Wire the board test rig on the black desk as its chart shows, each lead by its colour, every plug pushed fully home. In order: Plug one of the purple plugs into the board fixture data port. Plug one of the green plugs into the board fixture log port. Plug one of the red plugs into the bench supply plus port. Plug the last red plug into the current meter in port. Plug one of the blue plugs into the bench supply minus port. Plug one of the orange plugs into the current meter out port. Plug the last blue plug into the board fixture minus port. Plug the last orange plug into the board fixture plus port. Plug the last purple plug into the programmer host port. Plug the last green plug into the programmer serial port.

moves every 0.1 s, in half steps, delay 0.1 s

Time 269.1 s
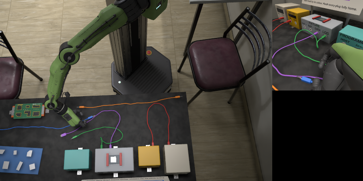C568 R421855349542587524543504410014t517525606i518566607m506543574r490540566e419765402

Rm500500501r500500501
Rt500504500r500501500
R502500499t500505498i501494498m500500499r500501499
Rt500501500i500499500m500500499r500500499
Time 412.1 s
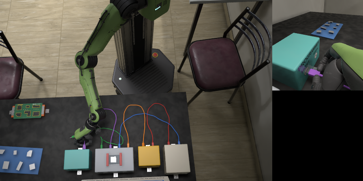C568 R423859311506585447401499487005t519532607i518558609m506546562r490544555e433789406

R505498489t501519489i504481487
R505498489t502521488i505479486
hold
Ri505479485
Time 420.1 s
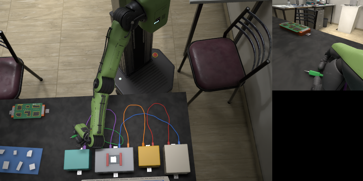C568 R408866326452586483462497592009t517530606i518564607m506543573r490540565e455804378

Rt500498501
R500504500500500500500t500497501
hold
Rt499497502
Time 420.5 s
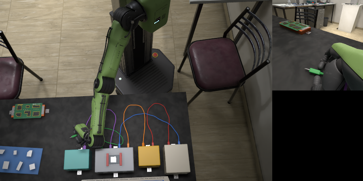C568 R408867326452586482462498592009t518530605i518565608m506543574r490540566e455804378

Rt499497502i499501500
hold
hold
Rt498496502
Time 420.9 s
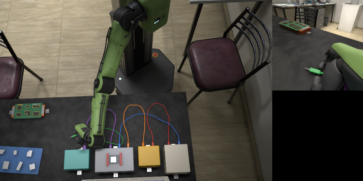C568 R408867326452586482462498592010t518530605i517565607m506543574r490540566e455804378

Rt498496503
Rt499501502i500496501
Rt499502501
R498506501t500503500i501495500
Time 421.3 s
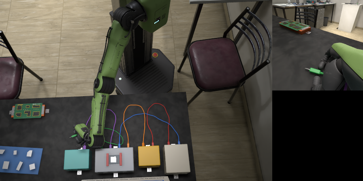C568 R408867326452586482462498592009t518530606i517565608m506543574r490540566e455804378

Ri501494500
R500508503500500500500t499503500
Ri500495500
Rt499503501i500495500
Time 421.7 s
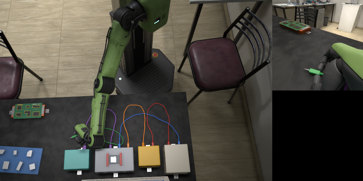C568 R408867326452586482462498592003t518533606i519559608m506543574r490540566e455804378

Rt499501499i500497498
Rt500510495i502490494m500500497r500500498
Rt501517490i503484489r500500497
Rt502519490i504482489m500500497
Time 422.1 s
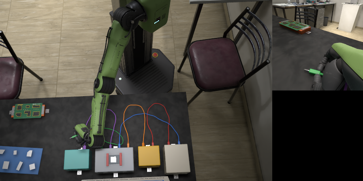C568 R408867326452586482462498592000t518535605i519556607m506543574r490540565e455804378

Ri504482488m500500497r500500497
Rt502518490m500500497r500500497
Rm500500497
Rm500500497r500501497
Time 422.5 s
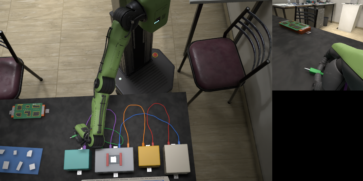C568 R408867326452586482462498592000t518536605i519555607m506544569r490540561e455804378

R500504500
R500496500m500500497r500501497e501492502
R500480500e501476502
R498458501t502516491i504484490m500500497r500501498e498462501
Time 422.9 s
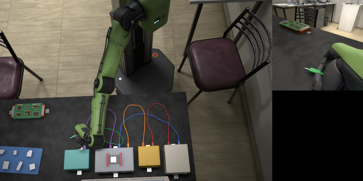C568 R408867326452586482462498592000t518537605i519555607m506544565r490541558e455803378

R500444503t501511494i503487493m500501498r500501498e497454502
R500444503t501507497i502491496m500501498e498452501
R501448502m500501499r500501499e498454501
R501454502i502491495e500454500
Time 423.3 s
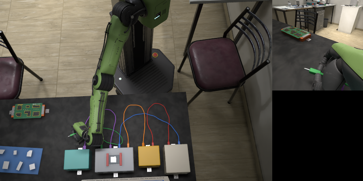C568 R408856326452586482462498592000t518536605i519556608m506545563r490542555e455794378

R501468502t500507496e503460500
R500486503
hold
hold
